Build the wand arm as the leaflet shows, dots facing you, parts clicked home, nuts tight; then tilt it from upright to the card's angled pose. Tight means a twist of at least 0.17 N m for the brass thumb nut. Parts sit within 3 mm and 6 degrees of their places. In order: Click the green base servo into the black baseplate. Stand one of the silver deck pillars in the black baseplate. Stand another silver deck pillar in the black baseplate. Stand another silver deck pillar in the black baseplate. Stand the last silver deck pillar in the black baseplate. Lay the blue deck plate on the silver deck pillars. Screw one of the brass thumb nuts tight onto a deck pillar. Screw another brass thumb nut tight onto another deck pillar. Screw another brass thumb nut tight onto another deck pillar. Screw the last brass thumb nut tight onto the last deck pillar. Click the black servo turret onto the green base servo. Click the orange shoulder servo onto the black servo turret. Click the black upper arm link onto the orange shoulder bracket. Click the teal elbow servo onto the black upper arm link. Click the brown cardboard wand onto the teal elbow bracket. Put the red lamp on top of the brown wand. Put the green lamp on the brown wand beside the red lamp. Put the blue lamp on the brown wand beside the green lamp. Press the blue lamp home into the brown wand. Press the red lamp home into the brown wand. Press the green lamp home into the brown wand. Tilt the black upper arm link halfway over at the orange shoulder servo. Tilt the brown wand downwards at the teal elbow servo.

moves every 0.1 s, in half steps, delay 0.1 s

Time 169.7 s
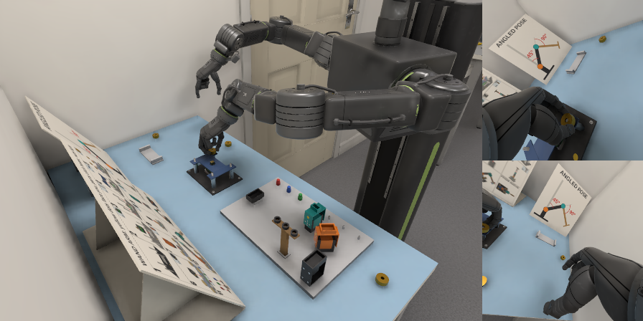C535 R467600499500600500404500471042t513502605i512576606m505537562r492534556l482533550e537563565 L473625445500600500598500518015t514473604i519444606m503448604r492467551l482466545e528564383

L507498504502554501500t499477490i498519493m502511495r500499498l500499498
L507496506502554501500t499478491i498519493m500510495r500499498
L506496508502556499500t498479492m500509496
L506496508502556499500t497478491r500499499l500499499
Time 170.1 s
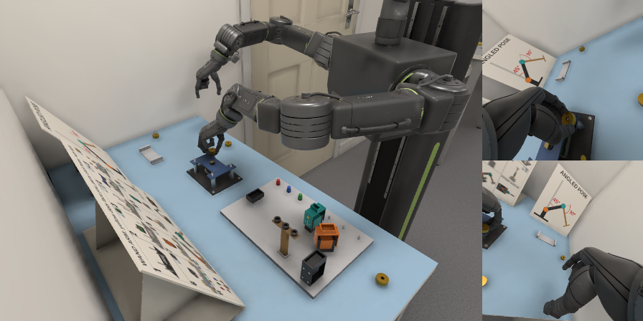C535 R467600499500600500404500471042t513502605i512576606m505537562r492534556l482533550e537564565 L473625445500600500599500489014t515473603i519443606m504449604r492466549l482466543e529565376

L509496507502556501500t497476489i499521492m501509496r500499499e507500475
Re498498499 L508496508502556501500t501476490i498523492m501509496
L510496509502556501500
L512496510502556501500t507483494i497521493r500499499
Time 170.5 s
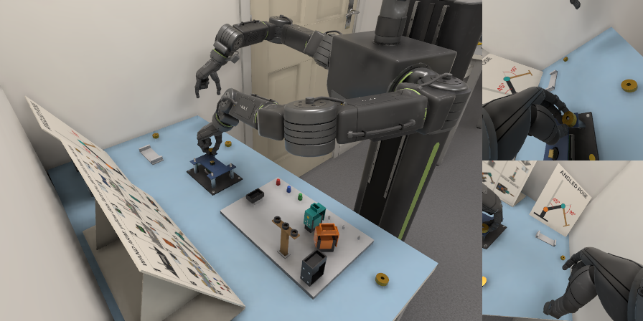C535 R467600499500600500404500471042t513502605i512576606m505537562r492534556l482533550e538563565 L472625444500600500592500461005t505466601i519444606m505453603r492465548l482465543e531566371

L514496510502554501500t510489496i499517495m500505497
L514496510502554501500t509494498i500514496m500503498
L514496510502556499500t508498500i500512497m500500499
L514496510501556498500t507501501i500511497m500498500
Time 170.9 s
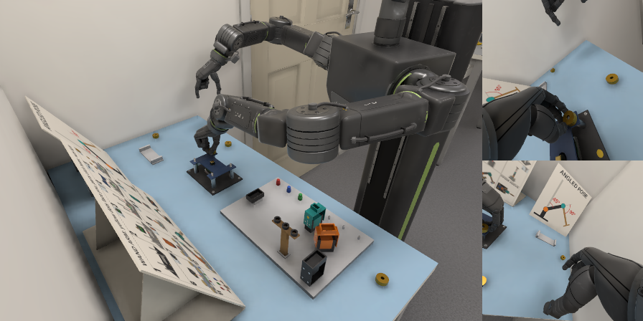C535 R467600499500600500404500471042t513502605i512576606m505537562r492534556l482533550e538564565 L472625444500600500577500436004t507465601i519442606m505454603r492464547l482465542e532567368

L514496510501556498500t506502501i500511497m500497501
L514496508502556501500t505503501i499510498m501496502r500500501l500501501
L514496508502556501500m501495502r500500502l500501502
L512496508502556499500t504499500i498512498m501496502
